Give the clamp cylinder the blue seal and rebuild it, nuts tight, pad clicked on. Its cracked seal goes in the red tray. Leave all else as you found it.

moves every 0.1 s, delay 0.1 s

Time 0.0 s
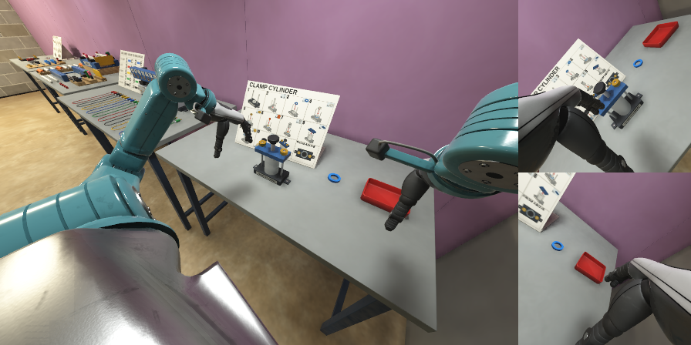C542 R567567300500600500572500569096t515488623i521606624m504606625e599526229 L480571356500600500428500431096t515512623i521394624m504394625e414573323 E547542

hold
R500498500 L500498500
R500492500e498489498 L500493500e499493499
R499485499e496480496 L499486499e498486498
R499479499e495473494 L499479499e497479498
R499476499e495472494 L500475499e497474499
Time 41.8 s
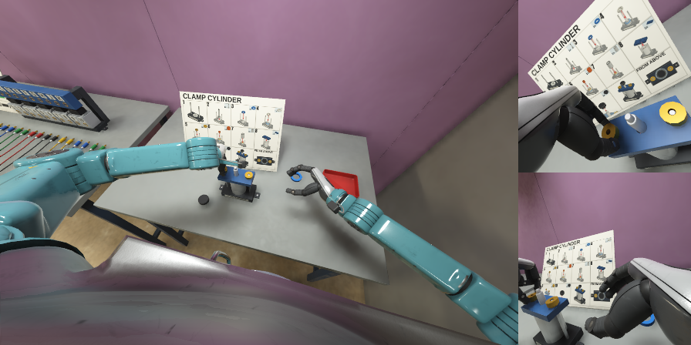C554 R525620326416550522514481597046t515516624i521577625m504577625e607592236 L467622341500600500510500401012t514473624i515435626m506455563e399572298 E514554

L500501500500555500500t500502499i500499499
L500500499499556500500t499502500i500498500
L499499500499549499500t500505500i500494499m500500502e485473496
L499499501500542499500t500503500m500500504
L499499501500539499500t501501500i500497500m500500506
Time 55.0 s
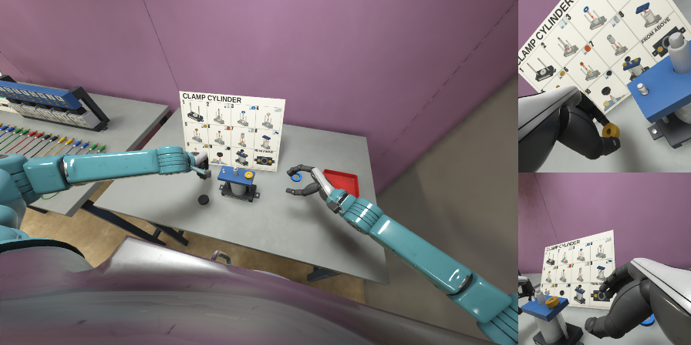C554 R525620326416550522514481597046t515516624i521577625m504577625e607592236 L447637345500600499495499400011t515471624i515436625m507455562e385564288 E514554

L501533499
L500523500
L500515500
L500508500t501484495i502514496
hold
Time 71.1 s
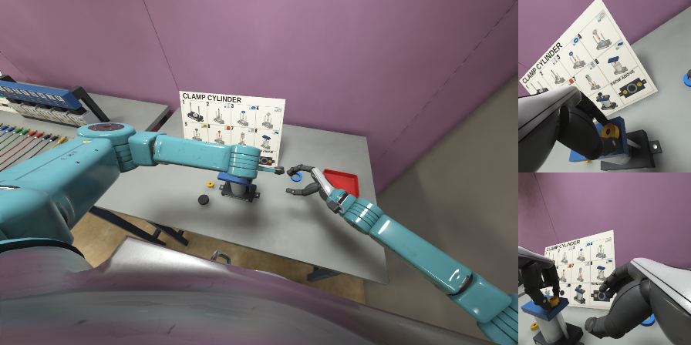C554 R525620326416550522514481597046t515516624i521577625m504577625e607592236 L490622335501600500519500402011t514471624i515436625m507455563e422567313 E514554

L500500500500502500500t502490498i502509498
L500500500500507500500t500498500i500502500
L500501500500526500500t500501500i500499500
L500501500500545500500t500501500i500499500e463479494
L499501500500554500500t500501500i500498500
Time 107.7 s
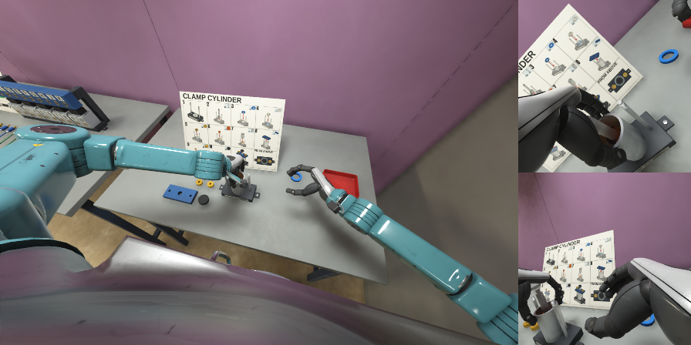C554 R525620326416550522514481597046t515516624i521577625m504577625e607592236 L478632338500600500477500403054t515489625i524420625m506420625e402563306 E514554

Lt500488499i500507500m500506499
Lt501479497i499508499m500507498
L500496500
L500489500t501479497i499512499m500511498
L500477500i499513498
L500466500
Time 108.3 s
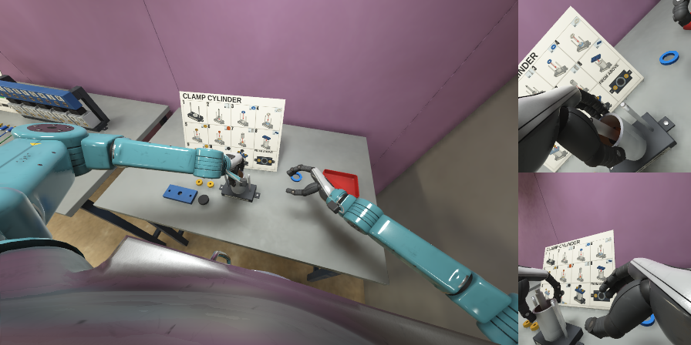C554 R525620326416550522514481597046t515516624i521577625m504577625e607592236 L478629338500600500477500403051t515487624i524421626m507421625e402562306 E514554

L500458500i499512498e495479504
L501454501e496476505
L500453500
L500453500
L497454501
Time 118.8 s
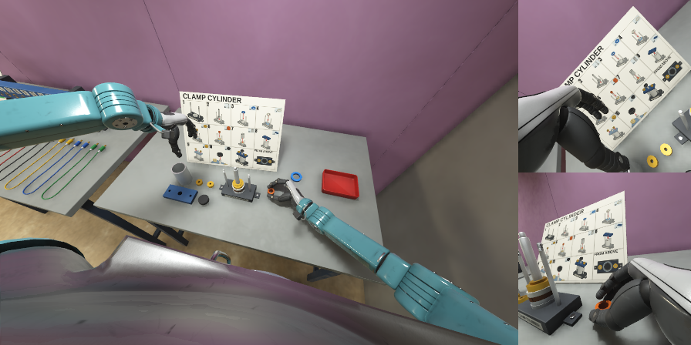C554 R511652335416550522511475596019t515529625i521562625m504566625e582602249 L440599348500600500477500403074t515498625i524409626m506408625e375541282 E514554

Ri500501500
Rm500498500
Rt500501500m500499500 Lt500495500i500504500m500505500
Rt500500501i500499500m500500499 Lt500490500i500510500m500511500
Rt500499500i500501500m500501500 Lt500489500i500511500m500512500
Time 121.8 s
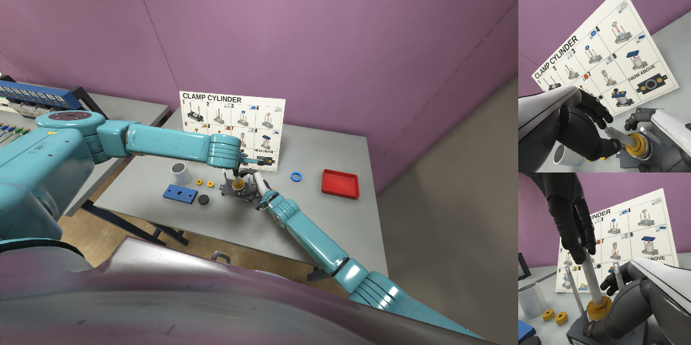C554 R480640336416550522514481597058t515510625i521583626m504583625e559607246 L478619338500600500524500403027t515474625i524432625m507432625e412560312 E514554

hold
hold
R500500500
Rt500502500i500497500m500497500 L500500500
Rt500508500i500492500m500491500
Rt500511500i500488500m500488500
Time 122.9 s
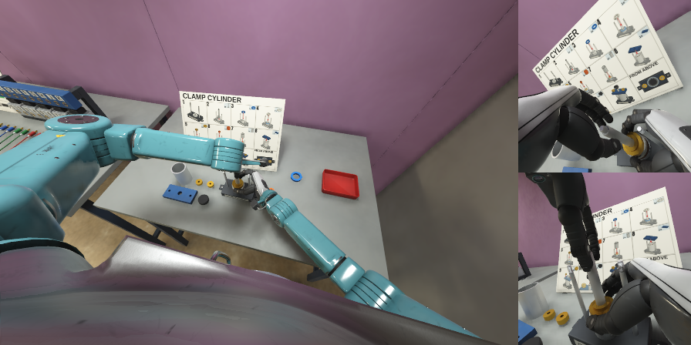C554 R479640337416550522514481597039t515520625i521572626m504576626e558607246 L478621338500600500527500404027t515474625i524432625m507432625e413562312 E514554

Rt502520495i499487497m500491497
Ri500492497
R501500501i500494498m501488497
R501499501t500514497i500496500m501489498
Rt500513497i500497500
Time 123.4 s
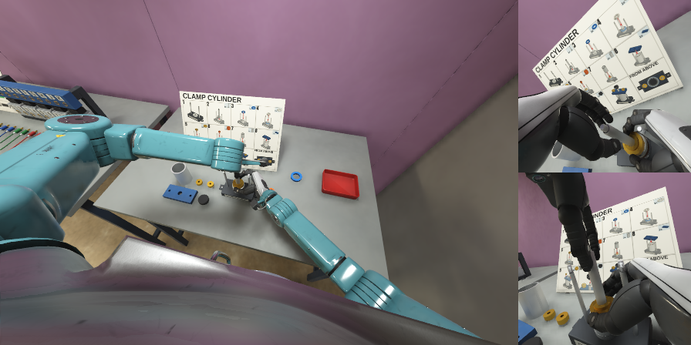C554 R479640337416550522514481597031t516524624i521564624m504576626e558607246 L478621338500600500527500404027t515474625i524432625m507432625e413562312 E514554

Rt500510498i500499500m500491498
R500499500t499506499i500502500m500493498
Rt499504499i500503500
Rt500503500i500503501m501494499
Ri500501501
Lt500494500i500504500m500505500
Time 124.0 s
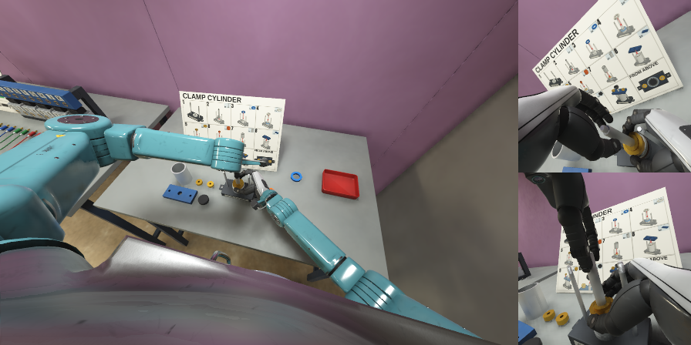C554 R479640337416550522514481597035t515521625i521567625m504575626e558607246 L478621338500600500527500404027t515474625i524432625m507432625e413562312 E514554

hold
Lt500494500i500505500m500505500
Lt500495500i500505500m500505500
Rt500504499i500501500 Lt500495500i500505500m500505500
Rt500503499 Lt500500499i500505500m500505500
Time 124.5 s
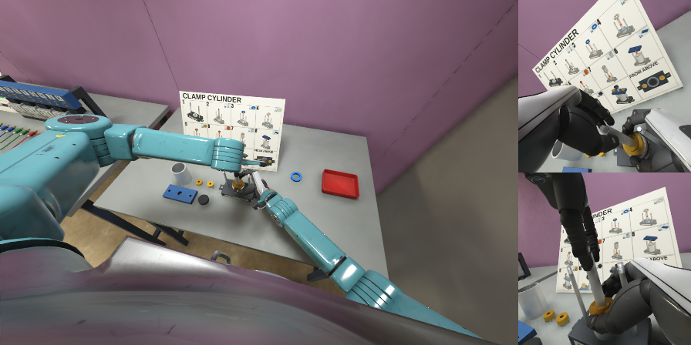C554 R479640337416550522514481597035t515521625i521567625m504575626e558607246 L478621338500600500527500404013t515468625i524439625m507439625e413562312 E514554

Rm500495499 Li500505500m500505500
Rt500502500i500501500 Li500505500m499500500
Rt500505499i500499499 Li500505500
Rt501507499 Li500501500m500502500
Rt501508499i500498500 Lt501492498i499503498m500506498
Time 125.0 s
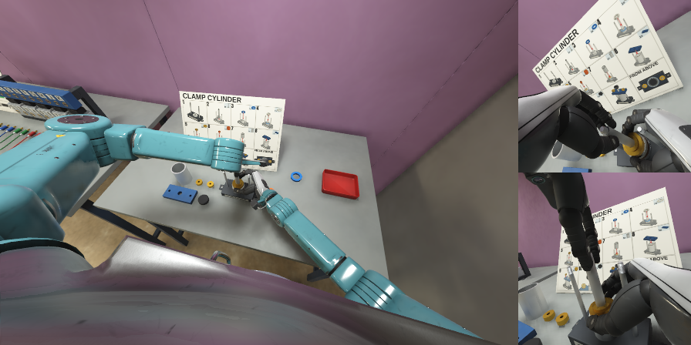C554 R479640337416550522514481597035t515520624i521567625m504574626e558607246 L478621338500600500527500404011t515469624i524445626m506442626e413562312 E514554

Rt501509499i500498500m500494498 Lt501488497i498504497m500507497
Rt501510499i500497500 L500499500t501487497i498506498m499506497
Rt501508499i500499500 L501496500500501500500t501487496i499506498m499506497
Rt500504499i500502500m501495498 L501495500500508500500
L500496500501519500500i498507497m500507497
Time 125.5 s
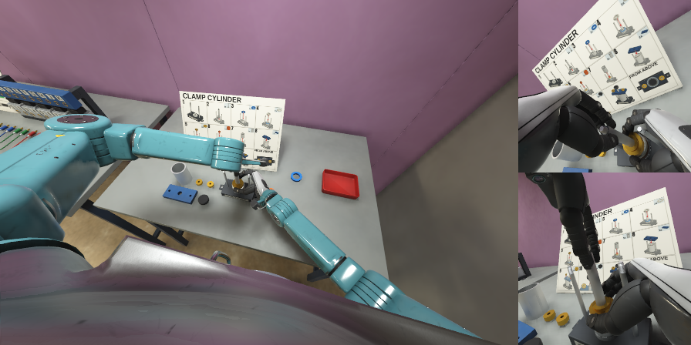C554 R479640337416550522514480597033t516521625i521565625m504575626e558607246 L479620338500600499526500403007t515466624i524444625m506444625e413561312 E514554

L500497500501526500500t501486496i498508497m500508497
Rm500495499 L500498500500528500500t501484494i498509496m500508496e477485492
Rt499509498i500498499m500494499 L500499500499534500500t500483494i498510496m500508496
Rt499511498i499496499m500493499 L500498500499544500500
Rt499511498 L500499499499550499500
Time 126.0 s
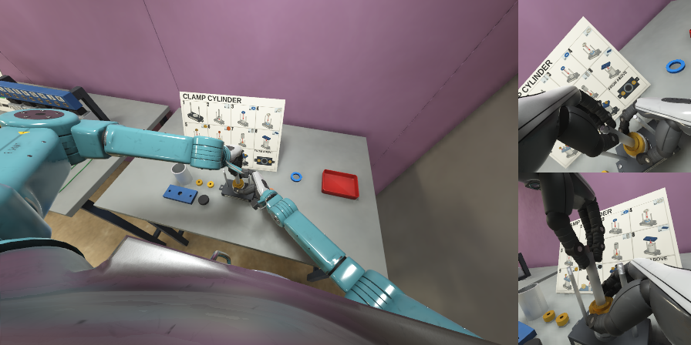C554 R479640337416550522514481597034t516521624i521566624m504575626e558607246 L479621338499600500473499404007t516466624i524444625m506444625e402556308 E514554

Rt499512498i500496500 L499499499499551499500e478476490
Ri500497500 L500498500500547499500e491471499
Rt500510498 L500497501500539499500
Rt499508499i500499500 L500497500499532499500
Rt499507499i500501500m500494499 L500498500499530500500
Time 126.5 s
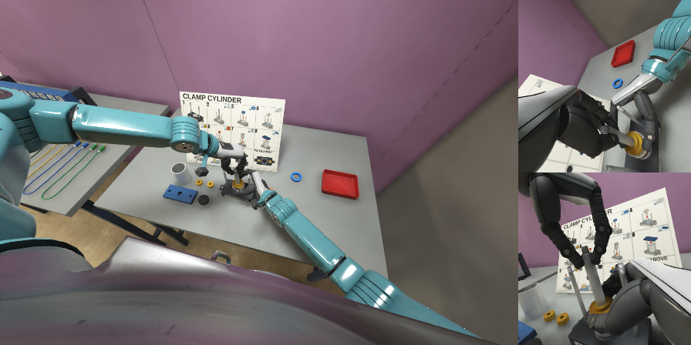C554 R479640337416550522514480597033t516522624i521565625m504574626e558607246 L478620338499600500411499454007t516466624i524444625m506444625e394544305 E514554

Rt499506499 L500498501500530500500
R500500500499500500500t499505499i500501500 L501498500500530500500e508501506
Rt499504499m500495499 L501498499500531500500
Rt498504499 L501498499500534500500
Rt498505499 L500498499499543500500
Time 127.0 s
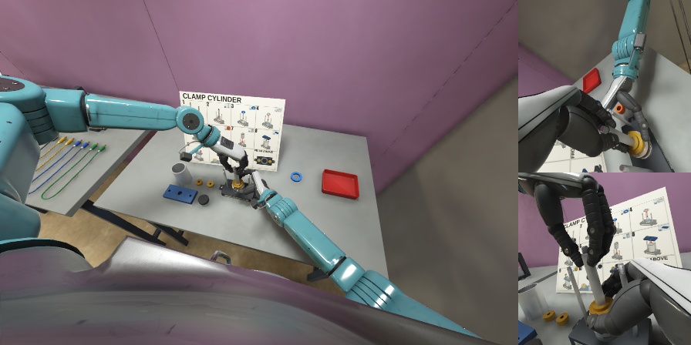C554 R479640337416550522515481597034t516521624i521567625m504575626e558607246 L478620338499600501400499507007t516466624i524444625m506444625e399542308 E514554

Rt499508499i500498500m500494499 L500498500499550500500e534509518
Rt499509498i500497499m500493498 L501498500500553500500
L501498500500554500500t499483494i498509497
Rt498508499i500499500 L500498499500554500500e549503517
L500498500500554501500
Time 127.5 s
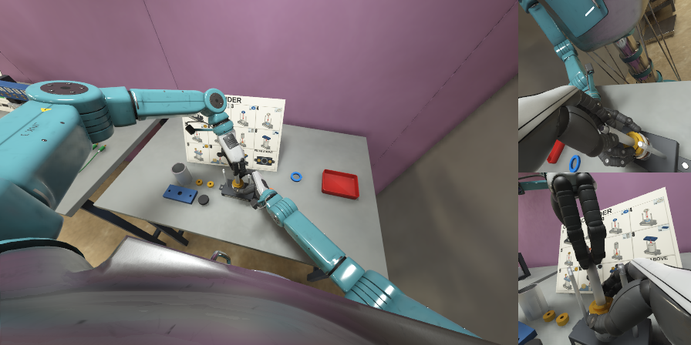C554 R479640337416550522515481597033t516521624i521565625m504574626e558607246 L479620338501600500445501583007t516466624i524444625m506444625e416548316 E514554

Rt499510498i499498499m501493498 L500498500501554501500
Rt498509498i499498499 L500498500501553501500e541496507
Rt498507499i499500500m501494499 L499498500501553501500
L499498501501554501500
Rt498508499i500498500m500493499 L500498501501554501500e522490501
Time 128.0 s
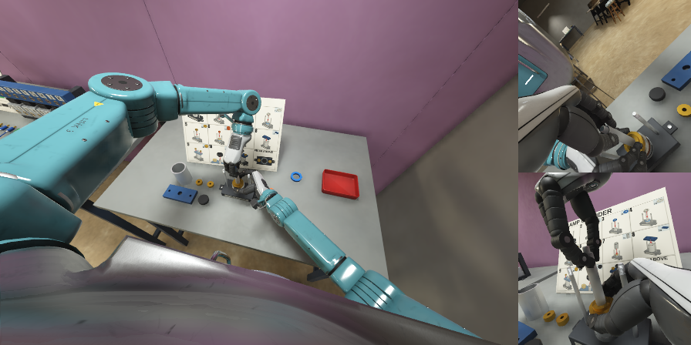C554 R479640337416550522515481597034t515521624i521566625m504574626e558607246 L479620337501600499538501593007t516466624i525444625m507444625e438548321 E514554

L500498501502546501500
Rt498506499i500499500m500494499 L499498501502526501500
Rt498505499i500501500
Rt499504499
Rt499503500i500501500m500495499
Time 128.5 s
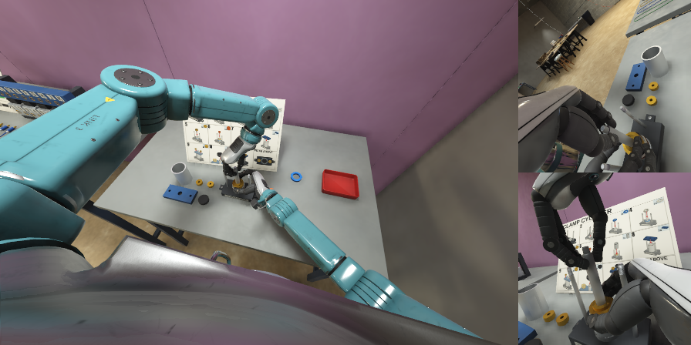C554 R479640337416550522515481597034t515521625i521567625m504575626e558607246 L479620338500600500579500561007t516466624i525444626m507444625e444545321 E514554

Lt498485495i498508497m499507496
Rt499504499m500494498 L500498500500498500500t499494499i499503499m500503499
L500498500500496500500t501500500i500499500m501500500
Rt498503499m501495499 L500499500500491500500t501501500m500499500
Rt499505499i500499500m501494499 L500500500500484500500t501502500i500498500m500498500
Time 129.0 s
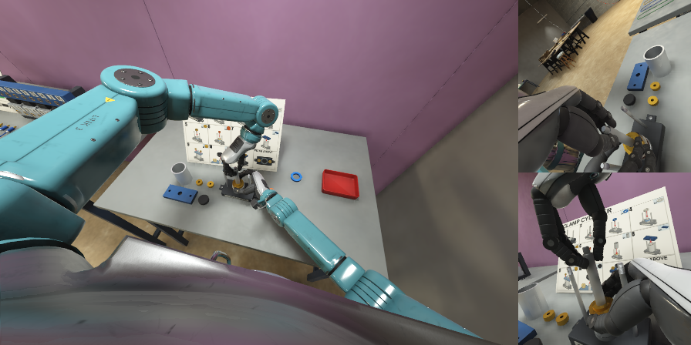C554 R479640337416550522515481597035t515521624i521567625m504575626e558607246 L479620338500600500576500565009t515468624i525443626m507443626e444546321 E514554

Rt499509498i500497499m501493498 L500501500500469500500t501502499i500498499m500498499e492504499
R500499500t499511498i500496499m500492498 L500501500500454500500t500504499i500495499m500496499
L500501500500446500500t500505500i499491500m500492499
L499501500500444500500t499503501i499493501e466504497
Rt500507499i500501500m500493498 L499501500500444500500t499501501i499497500m500496500
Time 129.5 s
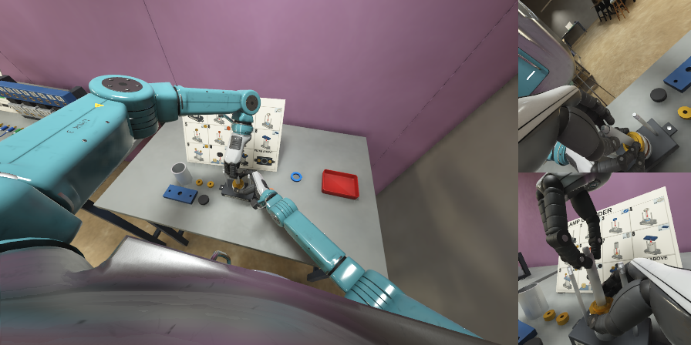C554 R479640337416550522514481597033t515522624i521565624m504575626e558607246 L479620338500600500514500599021t516472624i524436625m507436625e437549321 E514554

Rt500506499 L500501500500443499500
L500501499500443499500e448499487
Rt500506499 L499501499500444499500
L500501499500444500500e452492481
Rt500507499i500499500 L500501499500444500500
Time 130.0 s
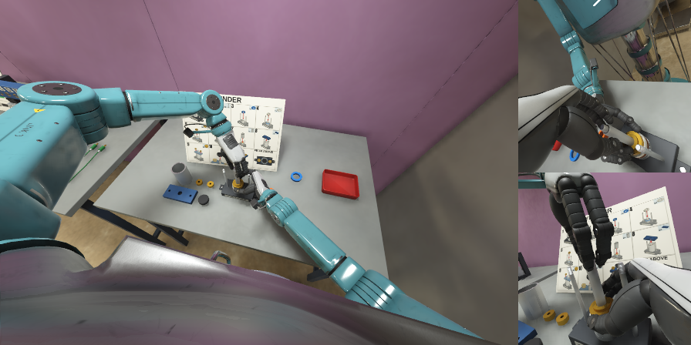C554 R479640337416550522514481597034t514521624i521566624m503574626e558607246 L478621338499600500422499562023t515473625i524434625m507434625e413548315 E514554

L500500499501451499500
L500500499501461499500e480483490
L500501499501466499500
L500500500500468499500
L500500498499471499500e494492496
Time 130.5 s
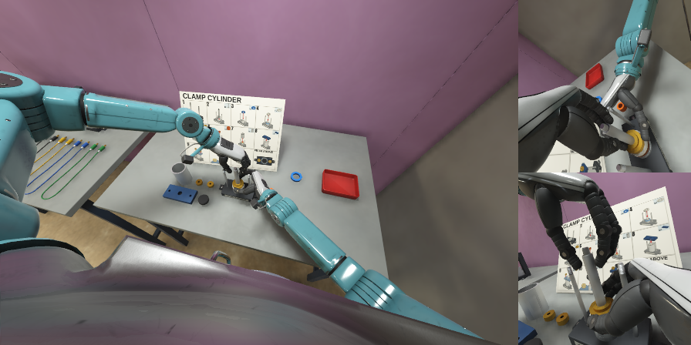C554 R479640337416550522514481597033t514521624i521565624m503574626e558607246 L478621338499600501401499488023t515473625i524434625m507434625e399541308 E514554

Rm501494499 L501500498499473500500e490505493
Rt500506499i500501500 L501500499500473500500e488520490
L500500500500470500500e489527489
L500500500501462500500e494536489
L500500501501453500500
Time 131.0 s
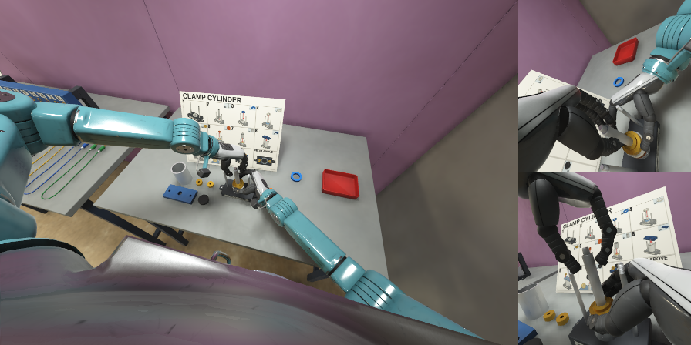C554 R479640337416550522514481597034t514521624i521566624m504575626e558607246 L478621337499600499420499440023t515473625i524434625m507434625e394545305 E514554

L500499502501446500500
L501499502501444500500
L501500501501443500500
L501500500501445500500e545519519
L501500499501464501500
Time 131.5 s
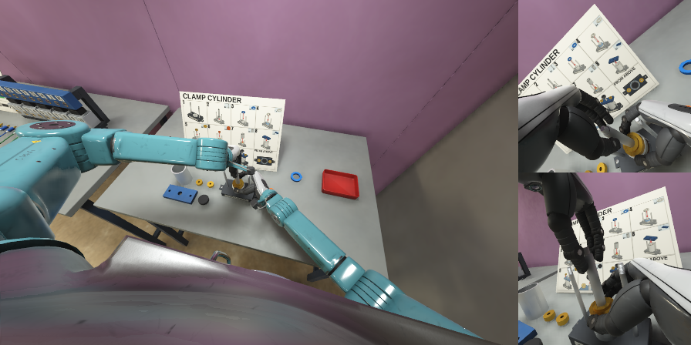C554 R479640337416550522514481597034t514521624i521566624m504575626e558607246 L478621338501600500505499400023t515473625i524434625m507434625e404561307 E514554

L500499499500485502500
L499501499
hold
L501500500500501500500
hold
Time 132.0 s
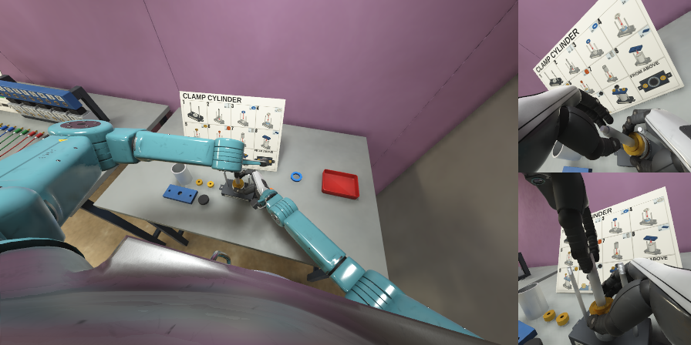C554 R479640337416550522514481597034t514521624i521566624m504575626e558607246 L478621338500600500528500404023t515473625i524434625m507434625e413564311 E514554

hold
Lt500494500i500504500m500505500
hold
Lt500494500i500504500m500505500
Li500504500m500505500
Lt500500499i500504500m500505500
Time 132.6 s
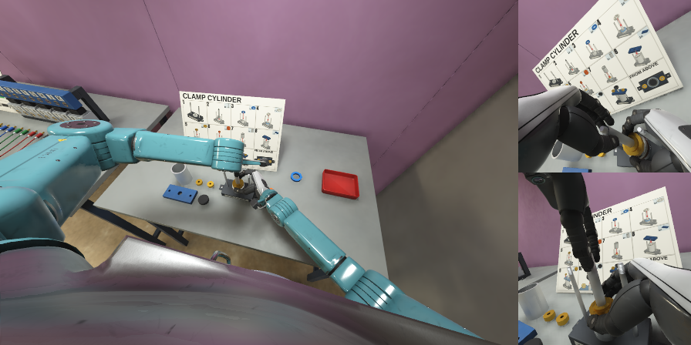C554 R479640337416550522514481597034t515521624i521566624m504575626e558607246 L479621338500600500527500404014t515468625i524438625m507438625e413564311 E514554

Rt501507499i500499500m500493498 Li500504500m500505500
Li500504500m499500500
Li500504500m500499500
Lt500500501i500505500
Lt500496499i500501499m500503499
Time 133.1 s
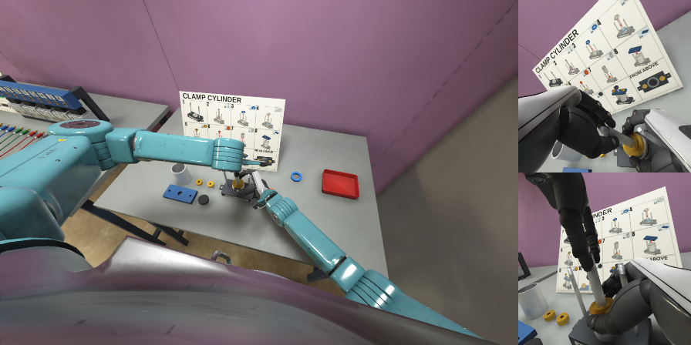C554 R479640337416550522514481597033t515521624i521565625m504574626e558607246 L479621338500600500527500404011t515469624i524444626m506441626e413564311 E514554

Rt501506499 Lt501491498i499502499m500506498
Lt501492498m500505499
Ri500501500 L500499499t501492498i499503499m500504499
L500497499500501500500t501491497i499504498m499504498
L500496499500505500500t501490497i499505498m499505497
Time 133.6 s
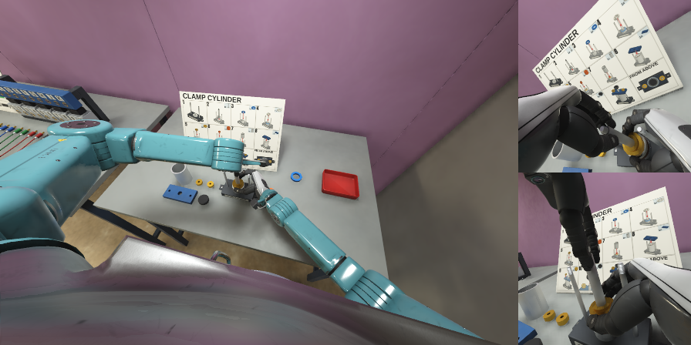C554 R479640337416550522514481597034t515521624i521566625m504574626e558607246 L478621337500600500527500404009t515467624i524444625m507443626e413564311 E514554

Rt500507499i500499500 L500496500500512500500
Rt500509499 L500497500500523500500t501489497i499506498m500506498
Ri500498500 L500498500500537500500t501487496m500506497e469481490
L500498500500548500500i498507497
Rt499507499i500499500 L499498500500552499500
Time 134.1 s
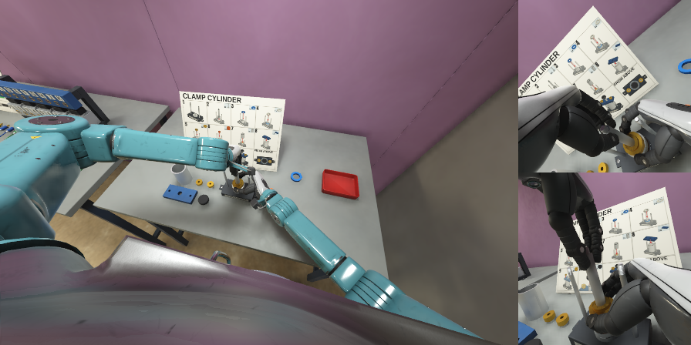C554 R479640337416550522515481597033t516521625i521565625m504574626e558607246 L478620337499600500485500401007t516466624i524444625m506444625e405560308 E514554

Rt499505499i500501500m501495499 L500498499500551499500t499487495
Rt499504499i500502500 L500498499500546499500e483477493
L500498500499543499500
Rt499506499 L500497501499538499500e501475505
Rt499508499i500499500 L500497501500534499500
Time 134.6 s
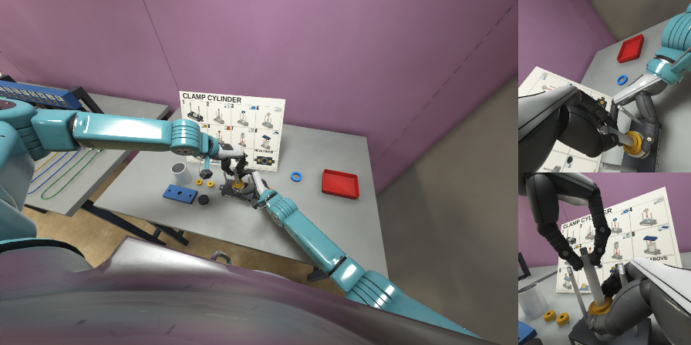C554 R479640337416550522515481597035t515520625i521567625m505574626e558607246 L478620337499600500416499446007t516466624i523444625m506444625e393548303 E514554

Rt500510498i500497499m500494498 L500497501500532500500
Rt500511498 L500498501500532500500
Rt499509499 L501498501500534500500
Rt499510498m500493498 L501498500499536500500
Rt499512498i499496500m500492499 L501498499499541500500t498487496e521509513
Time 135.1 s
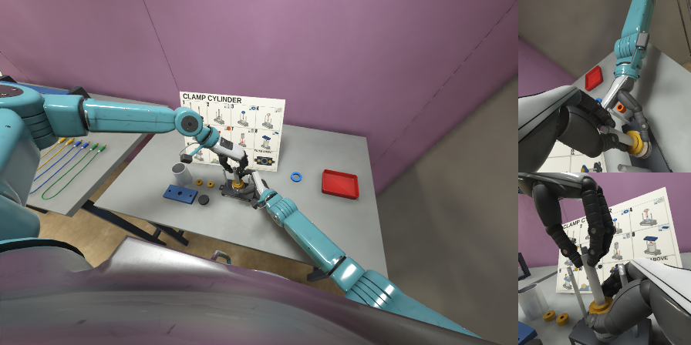C554 R479640337416550522515481597033t516521625i521566624m504574625e558607246 L478620338499600500400499503007t516466624i523444625m506444625e397544307 E514554

Ri499497500 L501498499500547500500
Rt499510498i500498500 L501498500500551500500
Rt498508498i500500499m500493498 L501498500500552500500e542505518
Rt498505499i500501500m500494498 L500498499500553500500
Rt498504499i500502500m500495498 L500498500500553500500e548499515
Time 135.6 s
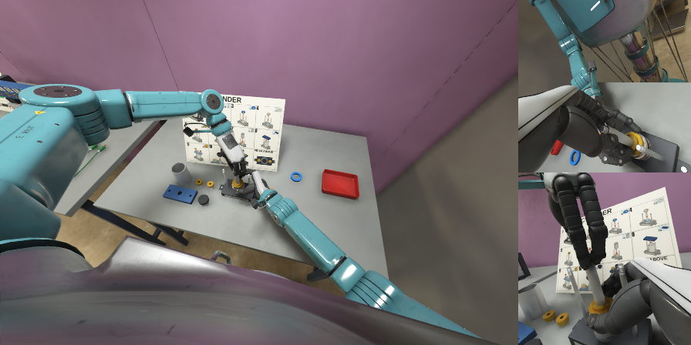C554 R479639337416550522515481597033t516521624i521566624m504574626e558607246 L478620337500600500438500579007t515466624i523444625m506444625e413549315 E514554

Rt498506499i500501501m500495499 L500498500500552501500
Rt498509499i500498500m500494499 L500498500501552501500
Rt498512498i500495499m500493499 L500498500501552501500e537495505
Rt498510498i500496499 L500498500501552501500
Rt498508498i500498499 L499498501501552501500
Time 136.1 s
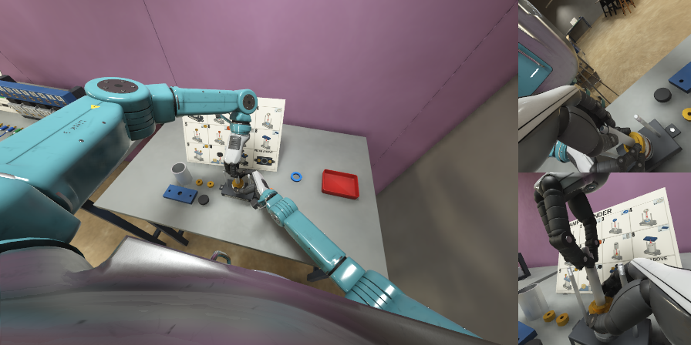C554 R479640337416550522515481597033t516521625i521566625m504574626e558607246 L479620337501600499528500596007t515466624i523444625m506444625e435549321 E514554

Rt498506499i500501500m501494499 L499498501501552501500e518489502
Rt498505499m501495499 L500498501501538501500
Rt498506499 L500498500501517501500
Rt498507499i499499500
Rt498508499i499498500m500494499
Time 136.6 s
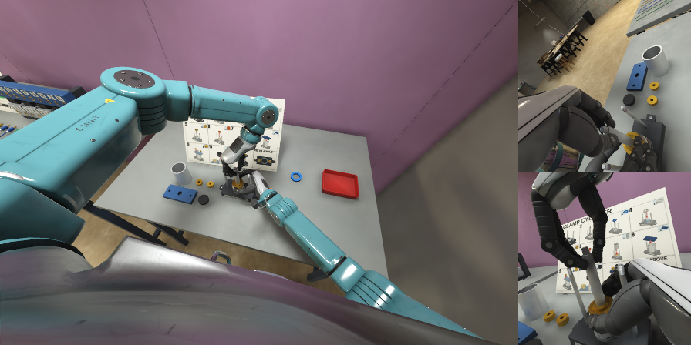C554 R479640337416550522515481597034t515521624i522566625m505574626e558607246 L479620337500600499579500562007t515466624i523444625m506444625e443546321 E514554

hold
Rt498507499i500499500 Lt498492497i499505498m500504498
Rt498505499 L500498500500498500500t500498500i500501500m500501500
Rt498504499i500501500m500495499 L499498500500494500500t500501500i500499500m500499500
L499499500500488500500t500501500i500499500m500498500
R500499500t499503499i500501500 L500500500500479500500t501502500i500498500
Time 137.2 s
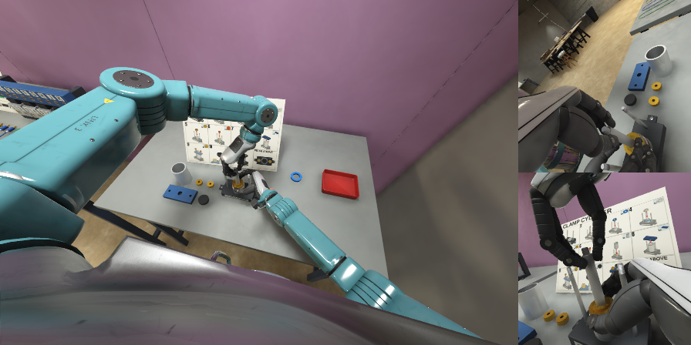C554 R479640337416550522514481597034t515521625i521567625m504574626e558607246 L478620337500600500575500566011t515468624i524442625m506442625e443546321 E514554

Rt499504500 L500501500500463500500t501502500i500497500m500498500
Rt500506499i500499499 L500502500500450500500t501505500i500493500m500493500e482506499
Rt500509498i500497499m500494498 L499502500500444500500t500503500
L500501500500444500500
Rm500493498 L500501500500444500500i500498500e456502492
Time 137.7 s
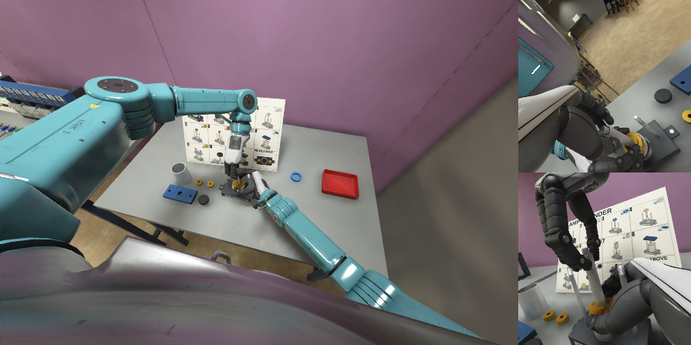C554 R479640337416550522514481597033t515521624i521566624m504574626e558607246 L478620337500600500506500600022t515472624i524436625m506435625e435549321 E514554

R500499500t500511498i500497500m500492498 L499501500500443499500
Rt500513498i500496500 L499501500500443499500
Rt500512498i500497500 L500501500500443499500e450496482
Rt500510498i500499499 L500501500500443500500
Rt500508499i500501500m501493498 L500500499501446500500
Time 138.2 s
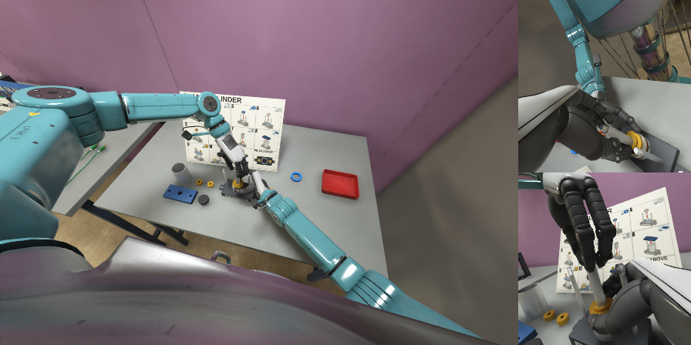C554 R479640337416550522514481597032t515522624i521564625m503574626e558607246 L478621338499600500417499555023t515473624i524434625m506434625e411550314 E514554

Rt500505499i500503500m501494498 L500500499501455499500e471486485
L500500499501463499500
Rt500504500 L500500499500467499500e490482495
Rt500506499i499500500 L500500499500469499500
Rt501511498i500497499m500493498 L501499498500471499500e493497495
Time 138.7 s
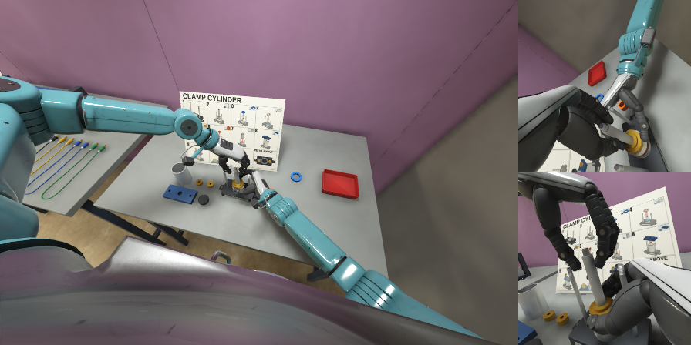C554 R479640337416550522514481597034t515521625i521566624m504574626e558607246 L478621338499600500401499484023t515473624i524434625m506434625e398542307 E514554

L501500498500471499500e490515491
L500500500500470500500
Ri500499500m501492498 L500500501500466500500
L501500501500459500500
L501499501501453500500
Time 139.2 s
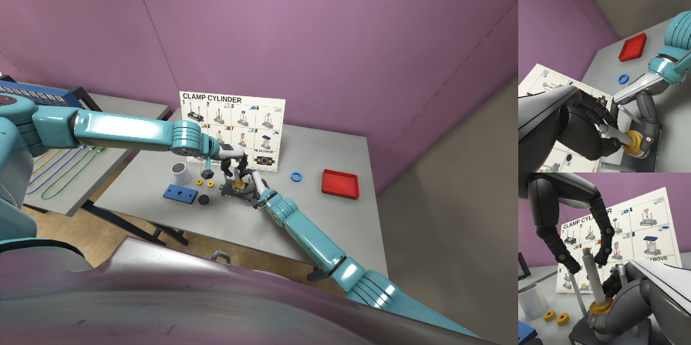C554 R479640337416550522514481597032t515522624i521564624m504574626e558607246 L478621337499600499426499433023t515473624i524434625m506434625e394547304 E514554

L501499501501448500500
Rt500509498m501493498 L500500501501445500500
L500500500501443500500e542523518
Rt500508499i500500501 L500500499501451501500
L501500499500472501500
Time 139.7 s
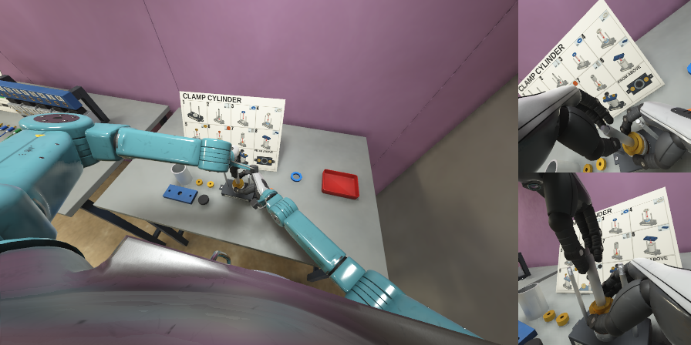C554 R479640337416550522514481597032t515522624i521564624m504574626e558607246 L478621338501600500513500401023t515473624i524434625m506434625e406559309 E514554

Rt500509499
Rt500507499i500501500
Rt500505499i500502500m500494499
Rt500504499i500503500
Rt500503499m500495499 Lt500495500i500505500m500505500
